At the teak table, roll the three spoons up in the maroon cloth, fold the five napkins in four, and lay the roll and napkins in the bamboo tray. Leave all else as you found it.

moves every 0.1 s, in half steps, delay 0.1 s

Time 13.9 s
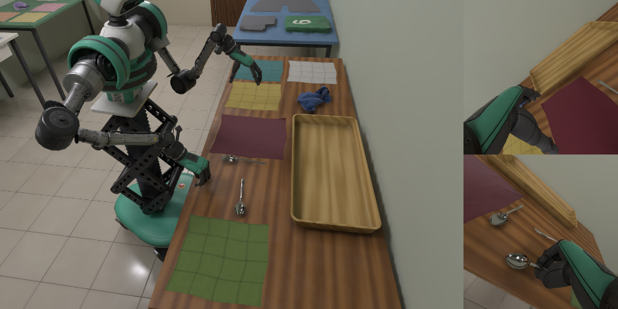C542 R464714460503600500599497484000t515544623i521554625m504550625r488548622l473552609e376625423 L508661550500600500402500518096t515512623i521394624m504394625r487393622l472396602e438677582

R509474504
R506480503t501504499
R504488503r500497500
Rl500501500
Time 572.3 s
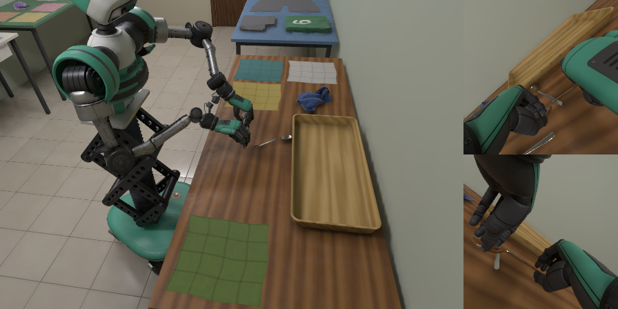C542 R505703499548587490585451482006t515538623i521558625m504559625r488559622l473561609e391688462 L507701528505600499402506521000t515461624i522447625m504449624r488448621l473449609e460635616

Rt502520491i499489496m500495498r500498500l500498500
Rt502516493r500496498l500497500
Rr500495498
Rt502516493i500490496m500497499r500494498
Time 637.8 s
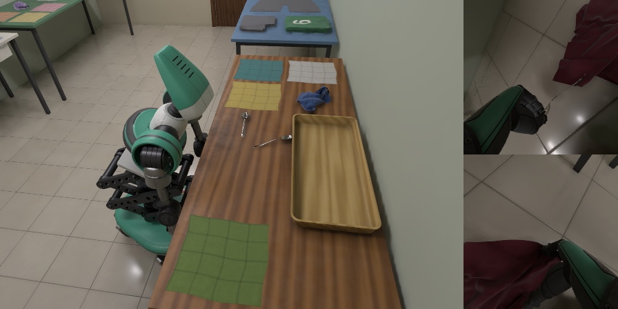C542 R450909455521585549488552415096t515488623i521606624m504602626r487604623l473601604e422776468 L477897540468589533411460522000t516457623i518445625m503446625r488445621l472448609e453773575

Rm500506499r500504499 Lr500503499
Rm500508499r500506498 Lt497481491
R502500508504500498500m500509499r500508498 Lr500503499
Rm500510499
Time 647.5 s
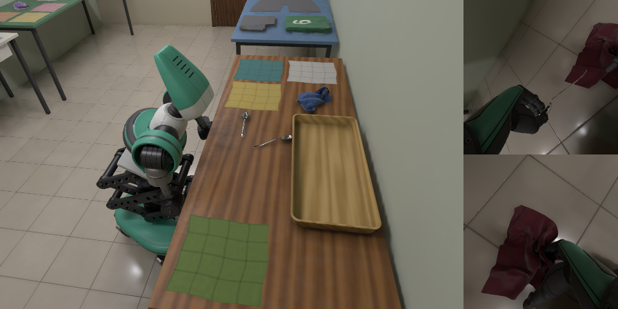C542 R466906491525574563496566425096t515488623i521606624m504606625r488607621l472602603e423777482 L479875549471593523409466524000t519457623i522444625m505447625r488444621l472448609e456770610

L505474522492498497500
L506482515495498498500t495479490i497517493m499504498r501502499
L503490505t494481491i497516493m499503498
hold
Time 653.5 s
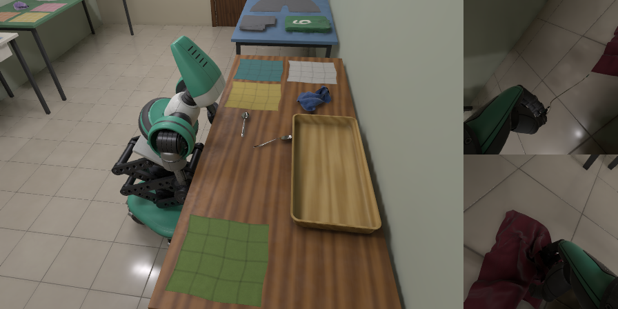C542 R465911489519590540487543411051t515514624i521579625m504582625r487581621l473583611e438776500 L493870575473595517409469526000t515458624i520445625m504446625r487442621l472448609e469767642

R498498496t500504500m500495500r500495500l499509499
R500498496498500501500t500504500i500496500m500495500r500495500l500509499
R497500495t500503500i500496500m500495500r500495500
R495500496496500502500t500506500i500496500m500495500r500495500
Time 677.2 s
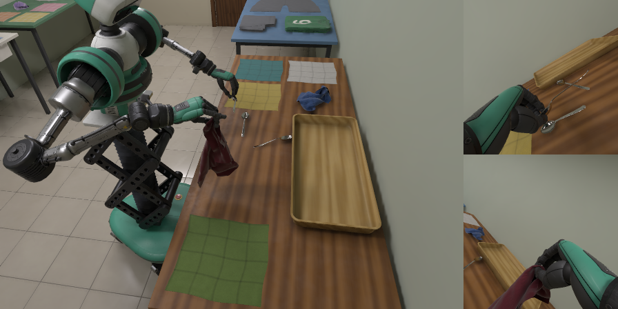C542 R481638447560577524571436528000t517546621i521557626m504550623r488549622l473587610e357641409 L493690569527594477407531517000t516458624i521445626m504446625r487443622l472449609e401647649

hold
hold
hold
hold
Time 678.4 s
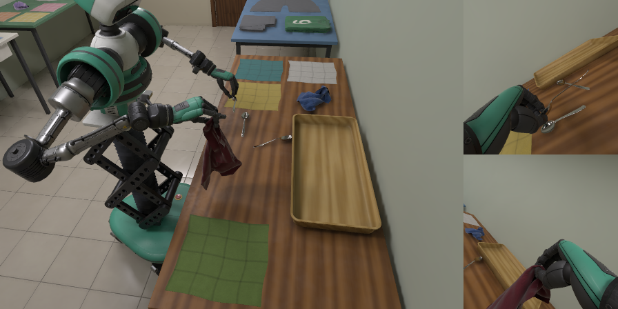C542 R480638447560577523571436528000t517546621i521557626m504550623r488549622l473587610e357641409 L493690569527594477407531517000t516458624i521445626m504446625r487443622l472449609e400647649

hold
hold
hold
hold
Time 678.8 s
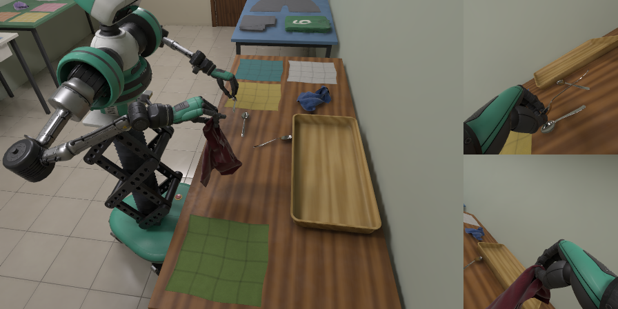C542 R480638447560577523571436528000t517546621i521557626m504550623r488549622l473587610e357641409 L493690569527594477407531517000t516458624i521445626m504446625r487443622l472449609e400647649

hold
hold
hold
hold
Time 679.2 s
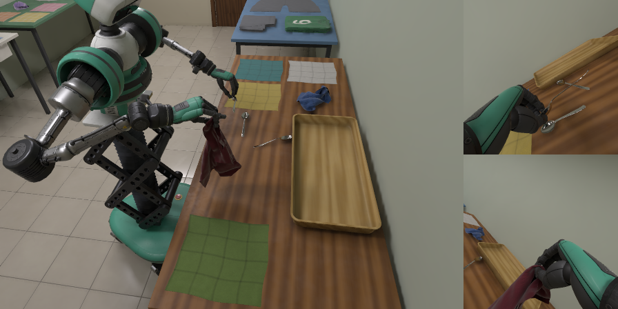C542 R480638447560577523571436528000t517546621i521557626m504550623r488549622l473587610e357641409 L493690569527594477407531517000t516458624i521445626m504446625r487443622l472449609e400647649

Lt495482492
hold
hold
hold
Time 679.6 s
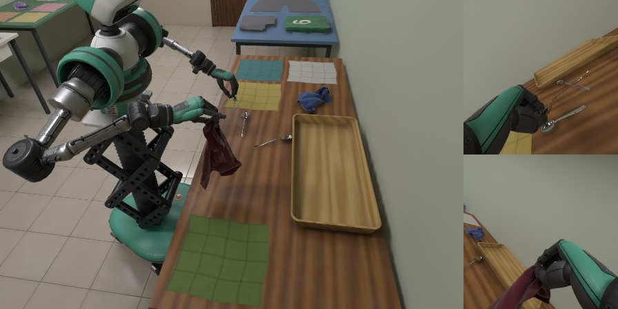C542 R480638447560577523571436528000t517546621i521557626m504550623r488549622l473587610e357641409 L493690569527594477407531517000t516458624i521445626m504446625r487443622l472449609e400647649

hold
hold
hold
hold
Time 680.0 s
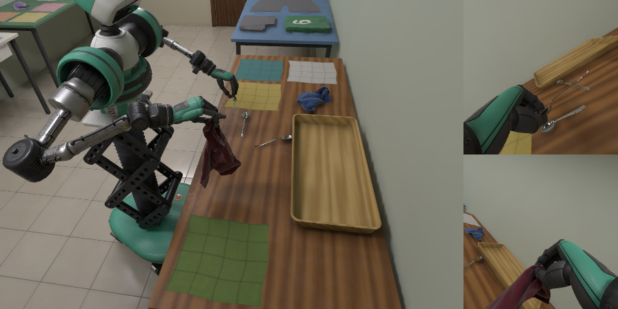C542 R480638447560577523571436528000t517546621i521557626m504550623r488549622l473587610e357641409 L493690569527594477407531517000t516458624i521445626m504446625r487443622l472449609e400647649

hold
hold
hold
hold
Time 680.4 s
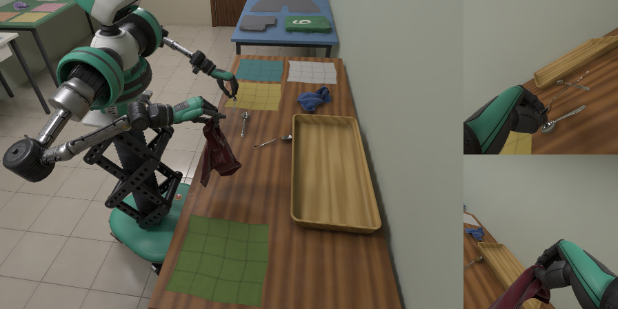C542 R480638447560577523571436528000t517546621i521557626m504550623r488549622l473587610e357641409 L493690569527594477407531517000t516458624i521445626m504446625r487443622l472449609e400647649

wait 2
R501498502 L498504501502502499500
R505498504 L496512502503504496500
R509498509 L493522504504508495500
R513498511 L491532505505512493500
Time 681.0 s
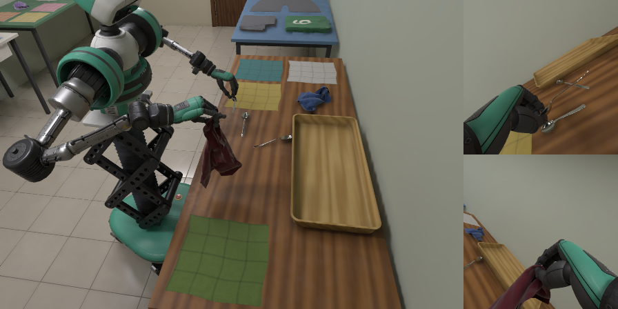C542 R481637447560577523571436529000t517546621i521557626m504550623r488549622l473587610e357641408 L493691569527594477407532519000t516458624i521445626m504446625r487443622l472449609e400647649

R516498514 L489540506506516490500
R521496518 L488546506506516490500t496481491m500505498r501503499
R525496521 L488550506508518489500
R525496523 L488552506508518489500t495482492
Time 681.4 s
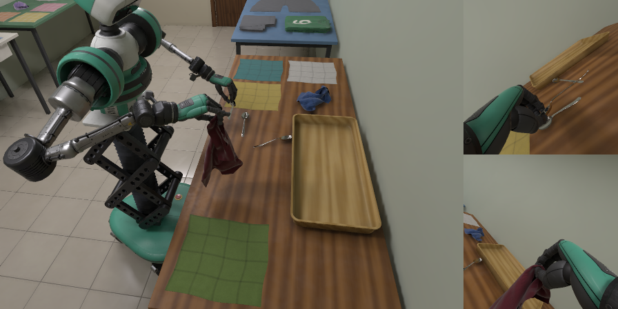C542 R484637450560577524571436528000t517546621i521557626m504550623r488549622l473587610e361637406 L491698570531593479411536529000t516457624i521445626m504446625r488443622l472449609e396648649

R525496523 L488550506509516491500t495481491m501505497
R528496524 L489546506507514492500t495483492r500502499
R528496524 L491540505503510494500
R528496524 L495536503503506496500
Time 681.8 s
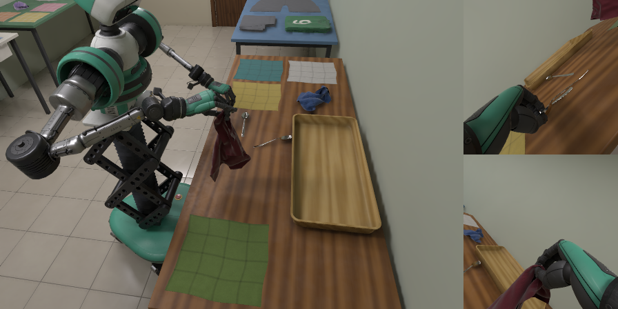C542 R489637454559577523571436528000t517546621i521557626m504550623r488549622l473587610e368631403 L488708572535592480418540541000t516457624i521444626m504446625r488443622l472449609e393650647

R526494525 L496528502
R526496525 L500522500
R525496521 L500520500
R521498518 L500520500
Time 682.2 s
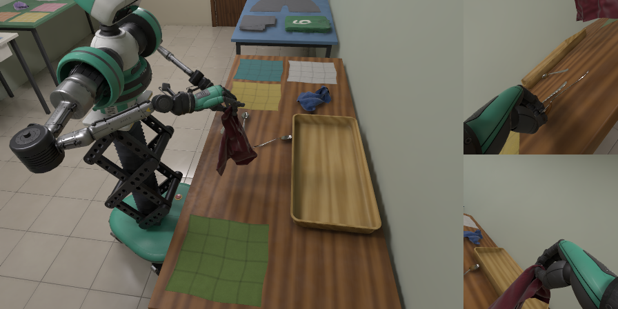C542 R495636459560577523571436528000t517546621i521557626m504550623r488549622l473587610e375623400 L488715572536591481420541544000t516457624i521445626m504446625r488443622l472449609e391653646

R517496516 L500518500
R515496515 L500514500
R512498510 L500508500
R507500505 L498506501
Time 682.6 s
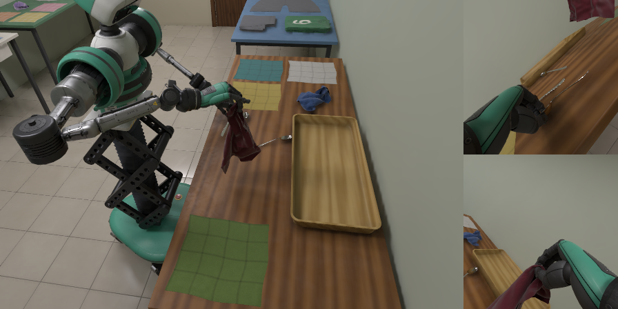C542 R499635463560577523571436528000t517546621i521557626m504550623r488549622l473587610e381615399 L488718572536591480420541544000t516457624i521445626m504446625r488443622l472449609e391655644

hold
R501498502
L500500500
hold
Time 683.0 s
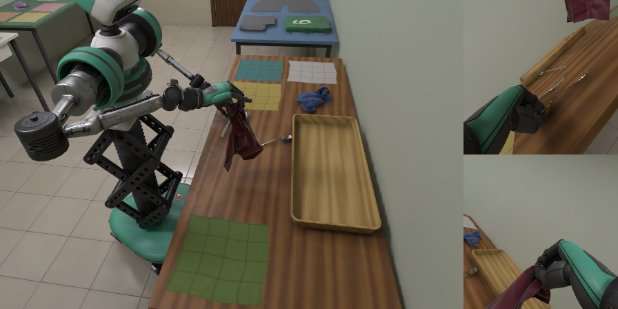C542 R500635464560577523571436528000t517546621i521557626m504550623r488549622l473587610e382613399 L488719572536591480420541544000t516457624i521445626m504446625r488443622l472449609e391656644

hold
hold
hold
hold
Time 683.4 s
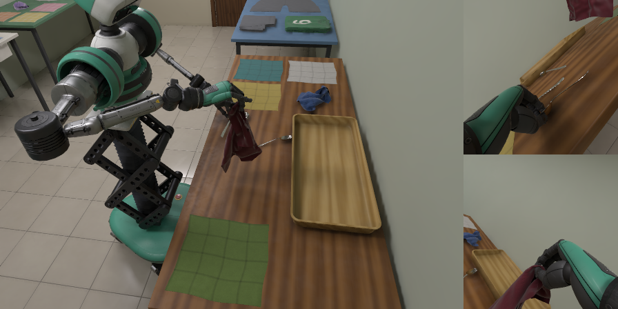C542 R500635464560577523571436528000t517546621i521557626m504550623r488549622l473587610e382613399 L488719572535591480420540544000t516457624i521445626m504446625r488443622l472449609e391656644

hold
hold
hold
hold
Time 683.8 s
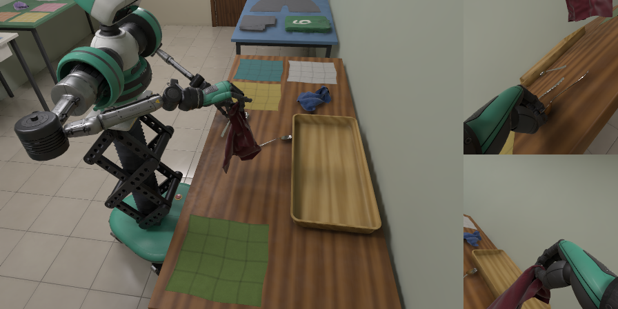C542 R500635464560577523571436528000t517546621i521557626m504550623r488549622l473587610e382613400 L488719572535591480420541544000t516457624i521445626m504446625r488443622l472449609e391656644

hold
hold
hold
hold
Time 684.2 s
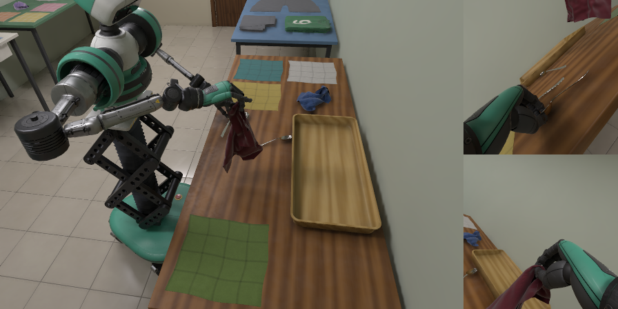C542 R500635464560577523571436528000t517546621i521557626m504550623r488549622l473587610e382613400 L488719572535591480420541544000t516457624i521445626m504446625r488443622l472449609e391656644

hold
hold
hold
hold
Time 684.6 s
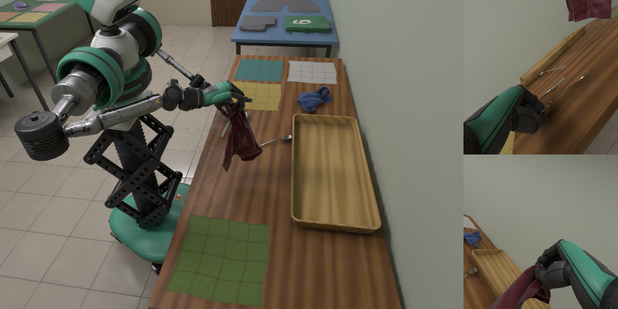C542 R500635464560577523571436528000t517546621i521557626m504550623r488549622l473587610e382613400 L488719572535591480420541544000t516457624i521445626m504446625r488443622l472449609e391656644

hold
hold
Lt496482492
hold
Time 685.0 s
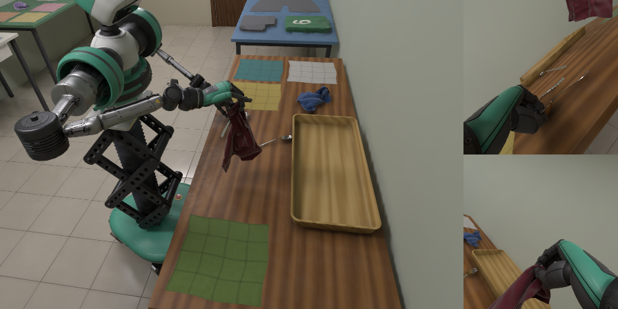C542 R500635464560577523571436528000t517546621i521557626m504550623r488549622l473587610e382613400 L488719572535591480420541544000t516457624i521445626m504446625r488443622l472449609e391656644

hold
hold
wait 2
L500500500
L500502500
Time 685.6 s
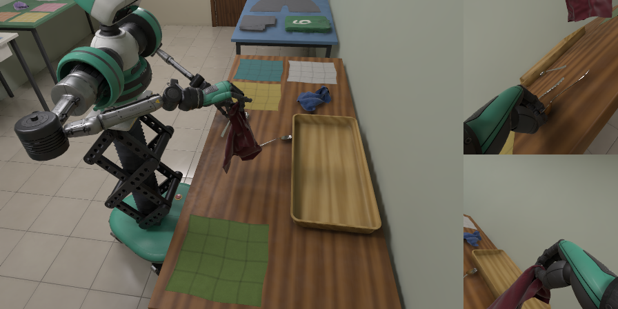C542 R500635464560577523571436528000t517546621i521557626m504550623r488549622l473587610e382613400 L488719572535591480420541544000t516457624i521445626m504446625r488443622l472449609e391656644

L500504500
L500504500t497486494i500510496m500504498
Lt499495498i500503499m500501499r500501500
Lt500501500i500499500m500499500r500499500l500499500
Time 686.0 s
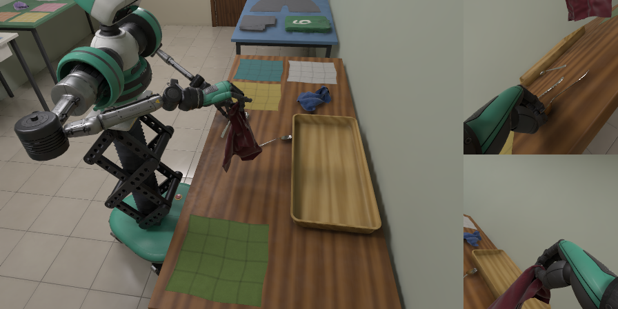C542 R500635464560577523571436528000t517546621i521557626m504550623r488549622l473587610e382613400 L488720572535591480420541544000t516457624i521444626m504446625r488443622l472449609e391656643

L498500501501500502500m500498500r500498500l500498500
Lm501500500r500499500l500499500
L498500501501500502500t499500500i500499500m500499500r500499500l500499500
L498500501501500502500t499502500i500498500m500498500r500498500l500498500
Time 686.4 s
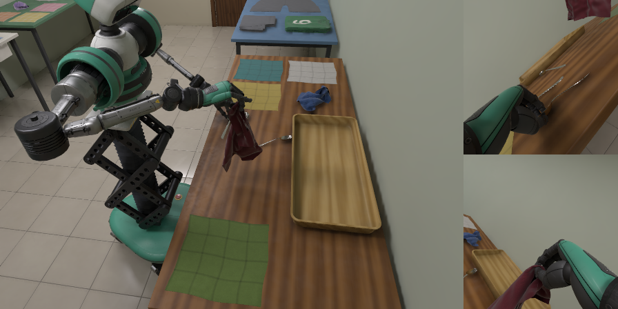C542 R500635464560577523571436528000t517546621i521557626m504550623r488549622l473587610e382613400 L488720572535592481419540544001t517459624i521443626m504444625r488441622l472448609e391656644

L498498501502500504500t499510500i500492499m500492500r500492500l500490500
L498498501t499505500i500498500m500498500r500498500l500494500
L497498499t499508500i500495500m500494500r500495500l500492500
L496498500t499503500i500499500m500498500r500498500l500494500
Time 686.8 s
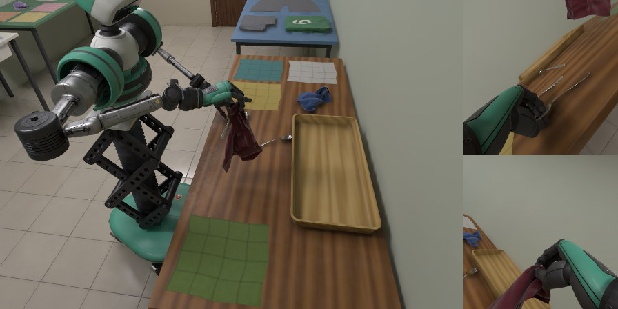C542 R500635464560577523571436528000t517546621i521557626m504550623r488549622l473587610e382613400 L487720572533592482419538544013t516466624i521438625m504439625r488436622l472441609e392655644

L496494502t500508500i500493500m500492500r500492500l499489500
L496490502t500502500i500499500m500498500r500499500l500495500
L498482501t500507500i500495500m500494500r500495500l501493500
L496476502t500502500i500499500m500498500r500500499l501498500
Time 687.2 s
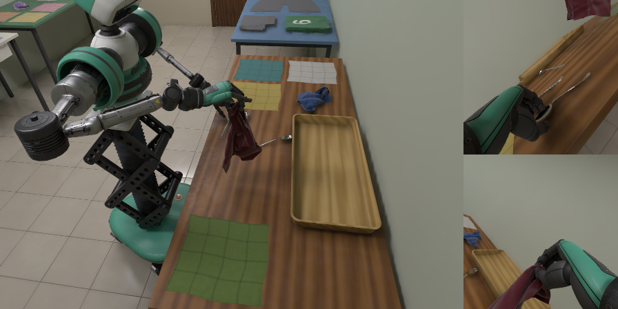C542 R500635464560577523571436528000t517546621i521557626m504550623r488549622l473587610e382613400 L487719573533593482419538544023t515472624i521433626m504434625r488431622l471432609e391654645

L496470502t500505500i500496500m500495500r500497500l501496500
L496470500t500502500m500498500r500499500
L498470501t500503500i500497500m500497500r500498500l500497500
L498472501t500503500i500498500m500498500r500498500e512472514
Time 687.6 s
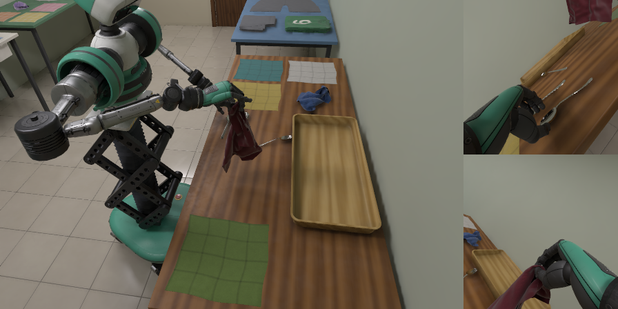C542 R500635464560577523571436528000t517546621i521557626m504550623r488549622l473587610e382613400 L486714573533593482419538544031t515476624i521431626m504430625r488430622l473428609e391650647

L499476498500502500500i500498500l500498500e512474514
L502476490i500498500m500498500r500498500l500498500e511486508
L501480484498504496500
L502478478495506496500t500501500
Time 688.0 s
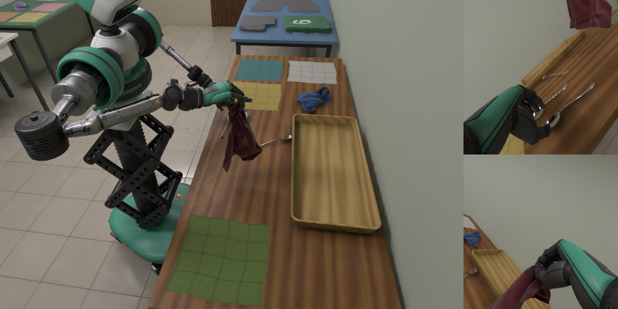C542 R500635464560577523571436528000t517546621i521557626m504550623r488549622l473587610e382613400 L486709572533592481419538545035t515478624i521428626m504428625r488428622l473426609e393646649

L503478471495508494500i500499500r500499500l500499500
L505478466494510492500t500502500i500499500m500499500r500499500l500499500
L504478460490512489500l500499500
L505478457490512489500t500502500i500499500m500498500r500499500l500499500
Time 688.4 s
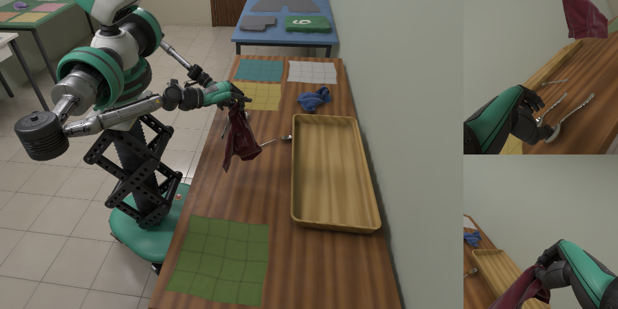C542 R500635464560577523571436528000t517546621i521557626m504550623r488549622l473587610e382613400 L486704567536590477423543548038t515479624i521427626m504427625r488426622l473424609e395647649

L505478453489512488500m500499500r500499500l500499500
L505480450489514488500i500498500m500499500r500498500l500498500
L506480447489516488500m500499500
L505480445489516488500t500502501
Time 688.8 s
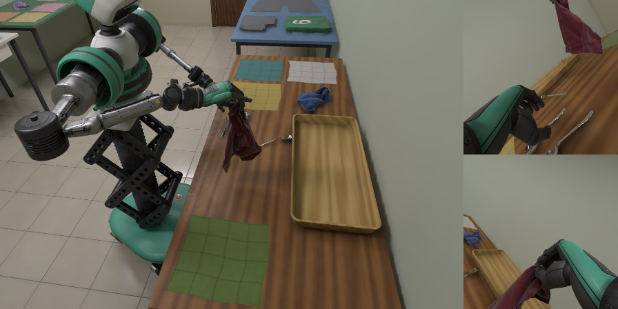C542 R500635464560577523571436528000t517546621i521557626m504550623r488549622l473587610e382613399 L488700557541585467431552551041t515481624i521426626m504425625r488425622l472423609e396652646

L505480445486516487500m500499500l500499500
L505482445486514487500t500502500i500499500m500499500r500499500l500499500
L506484447488514486500m500499500
L506484447489514488500i500498500m500498500r500498500l500499500
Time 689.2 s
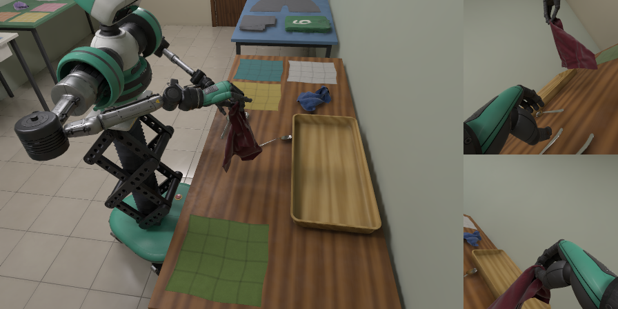C542 R500635464560577523571436528000t517546621i521557626m504550623r488549622l473587610e382613400 L489696545544578456442562553044t515483625i521424626m504424625r488424622l472422609e400658643

L505486450489514488500i500499500m500499500r500499500l500499500
L505486454490514489500t500501500i500499500m500499500r500498500l500498500
L506488459491512491500i500499500m500499500r500499500
L506488463491510491500t500502500r500499500
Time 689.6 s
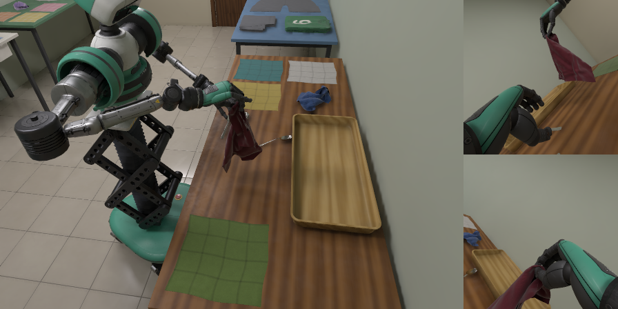C542 R500635464560577523571436528000t517546621i521557626m504550623r488549622l473587610e382613400 L490693535546571446453570553046t515483624i521423626m504423625r488422622l472420609e405664638

L503492467492510493500i500499500m500499500r500499500
L502494474495508494500i500498500m500499500l500499500
L502496483495506496500m500499500r500499500
L501496488i500499500
